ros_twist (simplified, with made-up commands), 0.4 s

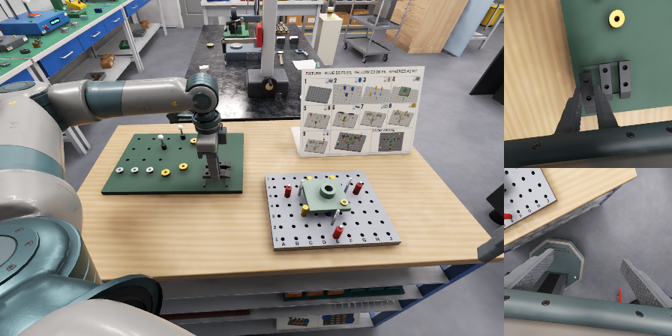R 453 -260 224, 0 0 -100, 0 -100 0, 128. L 482 387 69, 0 0 -100, 85 53 0, 22. Base. Head 31 45. Camera 124 43 575, 61 36 -71, 51 -86 0

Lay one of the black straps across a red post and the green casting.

right_twist: {linear: {x: 0.000, y: 0.000, z: 0.000}, angular: {x: 0.00, y: 0.00, z: 0.00}}
right_gripper: {position: 0.128}
left_twist: {linear: {x: 0.066, y: -0.190, z: 0.100}, angular: {x: -0.01, y: -0.01, z: 0.02}}
left_gripper: {position: 0.000}
cmd_vel: {linear: {x: 0.000, y: 0.000}, angular: {z: 0.000}}
head: {pan: 0.00, tilt: 0.00}
